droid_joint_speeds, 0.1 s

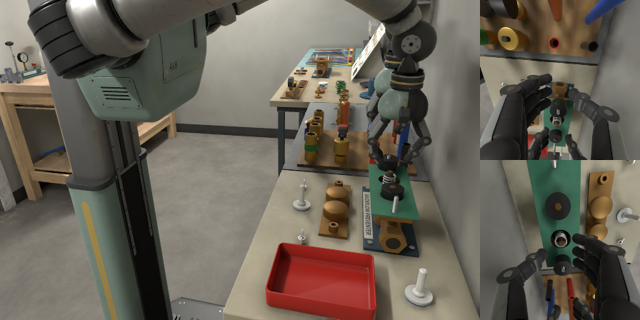R joints 111 -6 -123 70 -64 33 -13, 584 41 138, -2 1 -100, -100 0 2, 39, tips 0 -29 145, 23 28 147, 0 28 147, -23 28 147. L joints 115 26 -122 90 -70 23 -29, 580 184 151, -2 0 -100, 100 0 -2, 26, tips 0 23 145, 23 -21 146, 0 -21 146, -23 -21 146. Torso joints 764. Base. Camera 483 -725 468, -28 86 -42, 96 28 -5

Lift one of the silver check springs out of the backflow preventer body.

[-0.15, 0.02, -0.04, 0.00, 0.08, -0.14, 0.01, 0.69, 0.000, 0.000, 0.000, 0.000, 0.000, 0.000, 0.000, 0.000, 0.000, 0.000, 0.000, 0.000, -0.01, -0.01, 0.00, -0.01, 0.00, 0.00, 0.00, 0.79, 0.000, 0.000, 0.000, 0.000, 0.000, 0.000, 0.000, 0.000, 0.000, 0.000, 0.000, 0.000, 0.001, 0.000, 0.000, 0.00]
